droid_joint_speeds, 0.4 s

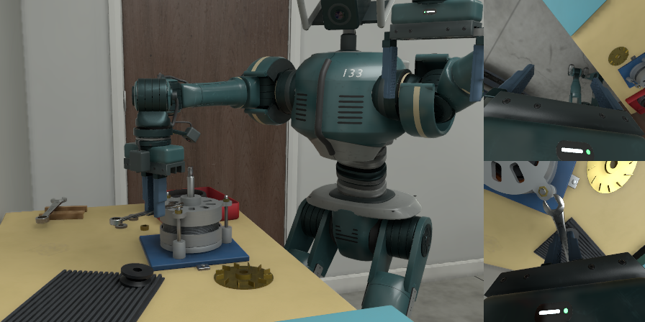R joints 88 19 -85 66 -94 93 -134, 567 -102 131, 0 0 -100, -3 100 0, 13. L joints 141 52 -122 83 -62 104 -154, 455 352 356, 0 0 -100, 0 -100 0, 110. Torso joints 357. Base. Camera 1206 612 381, -77 -61 -17, -62 78 1

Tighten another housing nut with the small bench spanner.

[-0.07, 0.05, -0.03, 0.07, -0.03, -0.08, -0.10, 1.00, 0.00, 0.00, 0.00, 0.00, 0.00, 0.00, 0.00, 0.00, 0.000, 0.000, 0.000, 0.000]
